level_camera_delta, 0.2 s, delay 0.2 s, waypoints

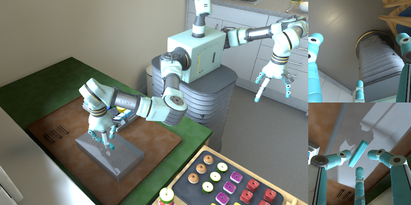R -206 674 594, 0 100 0, -66 0 -75, 38, tips 0 -27 147, 23 13 147, -23 13 146. L 486 601 799, 0 100 0, -77 0 -64, 142, tips 0 82 147, 71 -41 147, -71 -41 147. Base. Camera 1547, -1 63 77, 100 2 0

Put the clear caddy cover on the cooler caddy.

R498513501500498500501t500501499i499500499m500500500 L500500500500500500500 B499500500
